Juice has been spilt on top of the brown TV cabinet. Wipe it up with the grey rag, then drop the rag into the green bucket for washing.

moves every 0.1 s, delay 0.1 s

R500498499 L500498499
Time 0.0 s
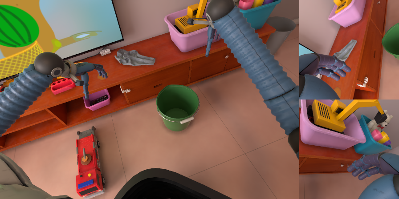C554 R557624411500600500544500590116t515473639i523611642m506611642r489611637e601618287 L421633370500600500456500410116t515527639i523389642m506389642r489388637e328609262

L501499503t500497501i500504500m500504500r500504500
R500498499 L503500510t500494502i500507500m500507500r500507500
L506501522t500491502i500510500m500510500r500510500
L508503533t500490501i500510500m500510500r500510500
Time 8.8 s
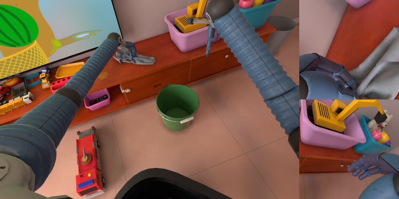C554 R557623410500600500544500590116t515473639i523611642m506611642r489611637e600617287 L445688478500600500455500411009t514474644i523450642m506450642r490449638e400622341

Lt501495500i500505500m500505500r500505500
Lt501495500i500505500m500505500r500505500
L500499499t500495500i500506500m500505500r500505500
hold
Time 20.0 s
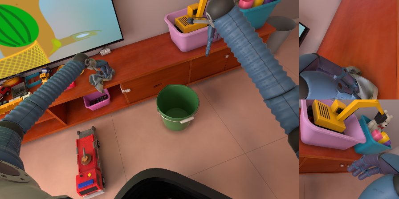C554 R557623411500600500544500590116t515473639i523611642m506611642r489611637e600617288 L404688439500600500455500411000t513467644i524457643m506455643r490458638e352619304

R500498499 L498501541
L481500537
L467500526
L457500512
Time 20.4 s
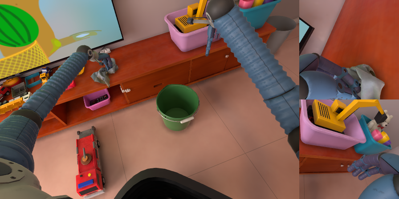C554 R557623410500600500544500590116t515473639i523611642m506611642r489611637e600617287 L403688456500600499455499411000t513467644i524457643m506454643r490458638e364621317

L454500494
L458500478
R501498499 L469500466
L483501458
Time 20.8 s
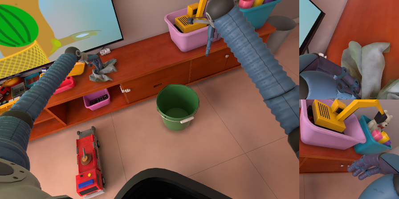C554 R557623410500600500544500590116t515473639i523611642m506611642r489611637e600617287 L386688453500600500455500411000t513467644i524457643m506454643r490458638e358617314

L494501465
L498500481
hold
R501499499 L500501498
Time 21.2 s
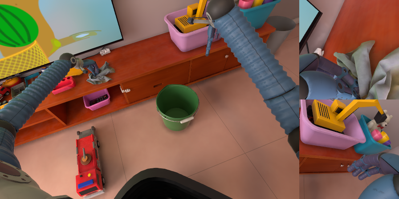C554 R557623411500600500544500590116t515473639i523611642m506611642r489611637e600617287 L384688442500600500455500411000t513467644i524457643m506454643r490458638e348615304

hold
R500498499
L499500498
R500498499
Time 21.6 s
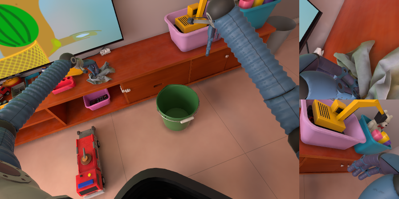C554 R557623410500600500544500590116t515473639i523611642m506611642r489611637e600618287 L384688442500600500455500411000t513467644i524457643m506454643r490458638e348615304

hold
hold
hold
L506500500
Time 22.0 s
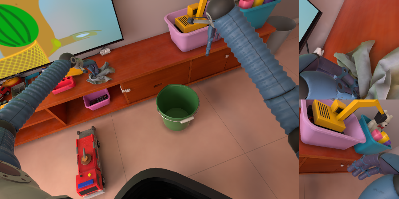C554 R557623410500600500544500590116t515473639i523611642m506611642r489611637e600618287 L384688442500600500455500411000t513467644i524457643m506454643r490458638e348615304

L514500503
L526500508
L535500512
L543500515
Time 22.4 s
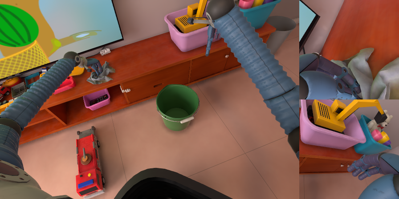C554 R557623410500600500544500590116t515473639i523611642m506611642r489611637e600618287 L391688445500600500455500411000t513467644i524457643m506454643r490458638e351616306

L546498515
L546490513
L542479509
L533465503
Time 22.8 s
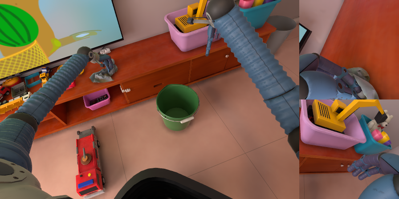C554 R557623410500600500544500590116t515473639i523611642m506611642r489611637e600617287 L410686451500600499455499411000t513467644i524457643m506454643r490458638e361621313

L524457497
L518453493
L517452492
L517452492
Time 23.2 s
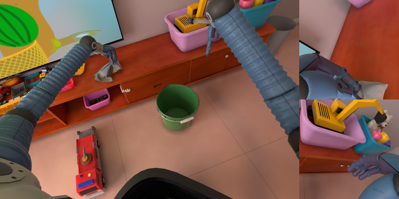C554 R557623410500600500544500590116t515473639i523611642m506611642r489611637e600617287 L420669449500600500455500411000t513467644i524457643m506454643r490458638e361618316

L518453492
L522455490
L526459488
L529466486
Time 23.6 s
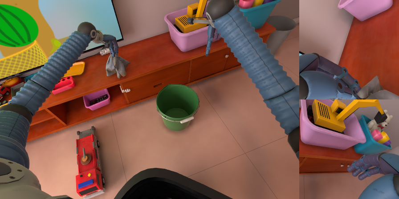C554 R557623410500600500544500590116t515473639i523611642m506611642r489611637e600617287 L427652447500600500455500411000t513467644i524457643m506454643r490458638e359613318

L529471486
L524480489
L516486493
L507492496
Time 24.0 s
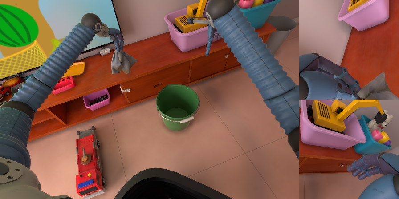C554 R557623410500600500544500590116t515473639i523611642m506611642r489611637e600617287 L439640441500600500455500411000t513467644i524457643m506454643r490458638e360612321

L502496498
hold
hold
hold
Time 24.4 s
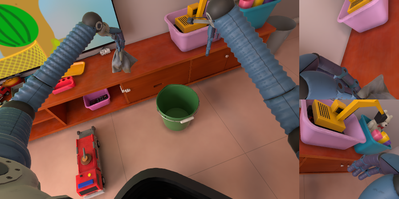C554 R557623410500600500544500590116t515473639i523611642m506611642r489611637e600617287 L440639441500600500455500411000t513467644i524457643m506454643r490458638e361612322

hold
hold
hold
hold
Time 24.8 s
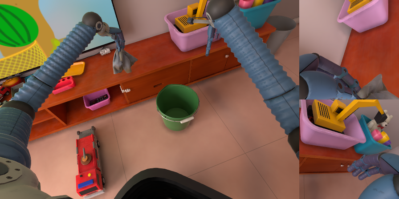C554 R557623410500600500544500590116t515473639i523611642m506611642r489611637e600617287 L440639441500600500455500411000t513467644i524457643m506454643r490458638e361612322

hold
hold
hold
hold
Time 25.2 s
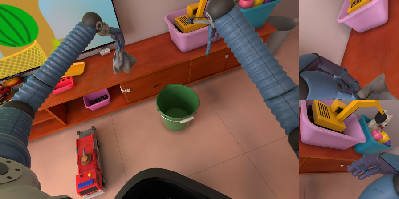C554 R557623410500600500544500590116t515473639i523611642m506611642r489611637e600617287 L440639441500600500455500411000t513467644i524457643m506454643r490458638e361612322

hold
hold
hold
hold
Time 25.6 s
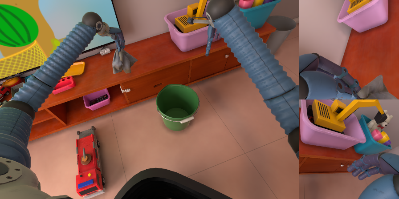C554 R557623410500600500544500590116t515473639i523611642m506611642r489611637e600617287 L440639441500600500455500411000t513467644i524457643m506454643r490458638e361612322

hold
hold
hold
hold
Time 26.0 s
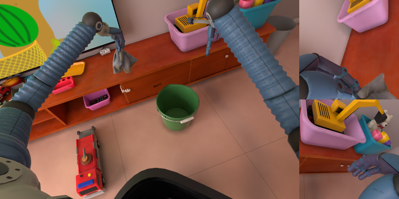C554 R557623410500600500544500590116t515473639i523611642m506611642r489611637e600617287 L440639441500600500455500411000t513467644i524457643m506454643r490458638e361612322

hold
hold
hold
hold
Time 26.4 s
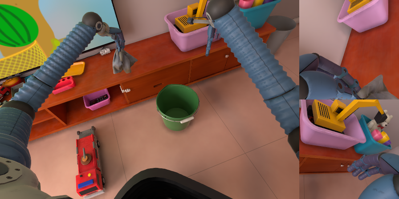C554 R557623410500600500544500590116t515473639i523611642m506611642r489611637e600617287 L440639441500600500455500411000t513467644i524457643m506454643r490458638e361612322

hold
hold
hold
hold
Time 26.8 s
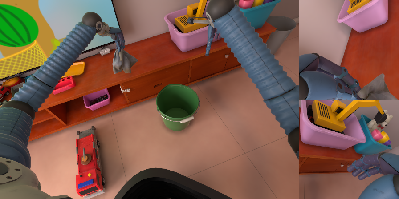C554 R557623410500600500544500590116t515473639i523611642m506611642r489611637e600617287 L440639441500600500455500411000t513467644i524457643m506454643r490458638e361612322

hold
hold
hold
hold
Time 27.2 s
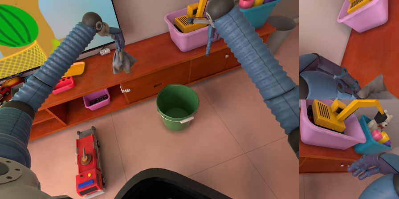C554 R557623410500600500544500590116t515473639i523611642m506611642r489611637e600617287 L440639441500600500455500411000t513467644i524457643m506454643r490458638e361612322

hold
hold
hold
hold
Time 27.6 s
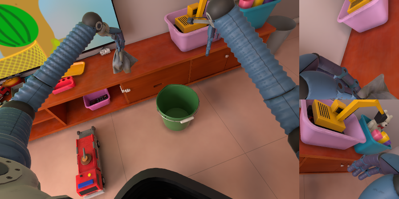C554 R557623410500600500544500590116t515473639i523611642m506611642r489611637e600617287 L440639441500600500455500411000t513467644i524457643m506454643r490458638e361612322

hold
R505498494 L507498495
R510497489 L515499491
R519497481 L527500486
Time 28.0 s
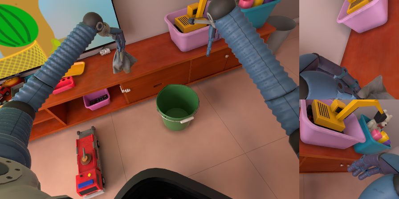C554 R559623409500600500544500590116t515473639i523611642m506611642r489611637e601618286 L442640440500600500455500411000t513467644i524457643m506454643r490458638e361613322

R526497473 L536500482
R533498467e537502475 L543502478501500500500
R534497465e546494473 L546502476
R534496466e539497473 L548502476
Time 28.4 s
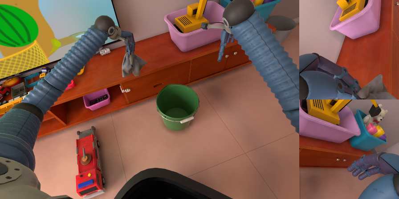C554 R570623397500600500544500590116t515473639i523611642m506611642r489612637e611621278 L458641432500600501455500411000t513467644i524457643m506454643r490458638e366617322

R529498469e527504475 L548502477
R521498478 L547503476501500499500
R514497486 L547502476
R507497493 L547502476
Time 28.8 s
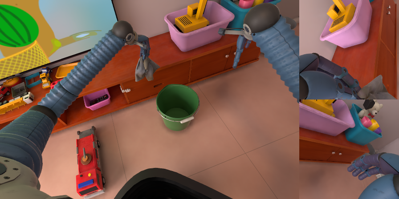C554 R580622387500600500544500590116t515473639i523611642m506611642r489612637e624621267 L478643422501600502455502411000t513467644i524457643m506454643r490458638e375625324

L547503476
L547505476
R500498499 L546507477501500500500
L544514478
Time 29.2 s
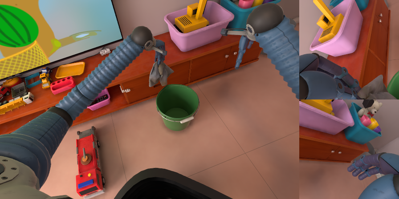C554 R581622386500600500544500590116t515473639i523611642m506611642r489612637e626621266 L498646413501600502455502411000t513467644i524457643m506454643r490458638e388632326

L541522478501500499500
L535531482
L527539486
L518545490501500500500
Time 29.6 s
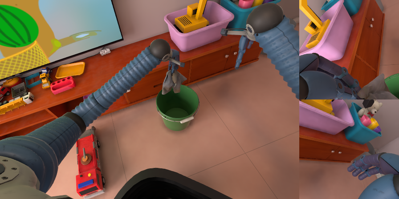C554 R581622386500600500544500590116t515473639i523611642m506611642r489612637e625621266 L514657405502600503455503411000t513467644i524457643m506454643r490458638e400641324

L511548493e506514484
L505550496e502512484
L502550499e502512484
L500552498e503513484
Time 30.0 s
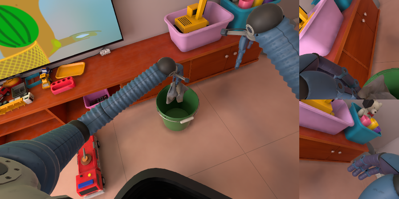C554 R581622386500600500544500590116t515473639i523611642m506611642r489612637e625621266 L518679403501600503455503411000t513467644i524457643m506454643r490458638e403647317

L500550499e504512485
L500547500e506511486
L500542500e507509488
L500532498e506507491
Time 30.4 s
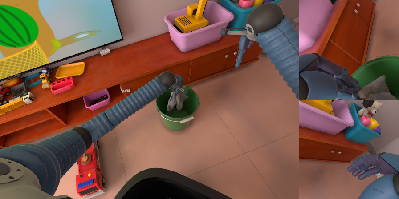C554 R581622386500600500544500590116t515473639i523611642m506611642r489612637e625621266 L518698403502600503455504411000t513467644i524457643m506454643r490458638e404652311

L500520499e504504495
L500508500
hold
hold
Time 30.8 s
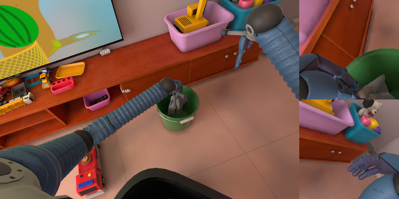C554 R581622386500600500544500590116t515473639i523611642m506611642r489612637e625621266 L518709403502600503455504411000t513467644i524457643m506454643r490458638e406654308

hold
hold
hold
R501497498
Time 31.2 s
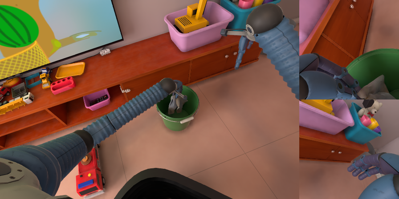C554 R581622386500600500544500590116t515473639i523611642m506611642r489612637e625621266 L518709403502600503455504411000t513467644i524457643m506454643r490458638e405654308

R501496498
hold
hold
hold
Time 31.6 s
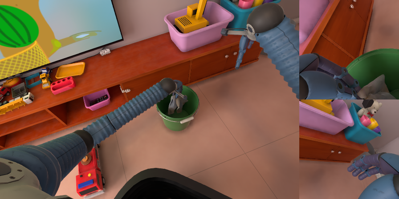C554 R581622386500600500544500590116t515473639i523611642m506611642r489612637e626621266 L518709403502600504455504411000t513467644i524457643m506454643r490458638e405654309

hold
hold
hold
hold
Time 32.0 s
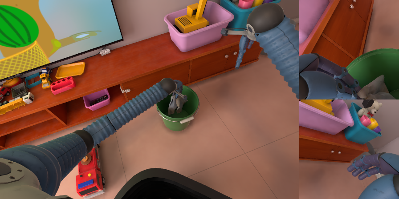C554 R581622386500600500544500590116t515473639i523611642m506611642r489612637e626621266 L518709403502600503455504411000t513467644i524457643m506454643r490458638e406654308

hold
hold
hold
hold
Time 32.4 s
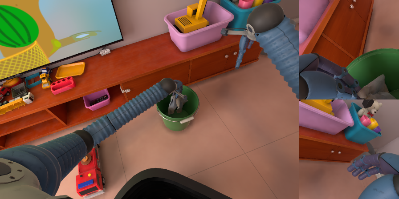C554 R581622386500600500544500590116t515473639i523611642m506611642r489612637e626621266 L518709403502600503455504411000t513467644i524457643m506454643r490458638e405654308

hold
hold
hold
hold
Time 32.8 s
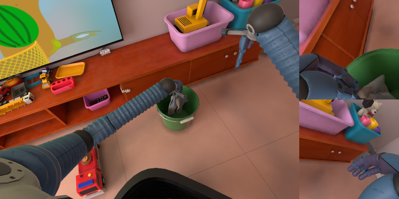C554 R581622386500600500544500590116t515473639i523611642m506611642r489612637e626621266 L518709403502600503455504411000t513467644i524457643m506454643r490458638e406654308

hold
hold
hold
Lt505459491i493520489m500514493r500499500
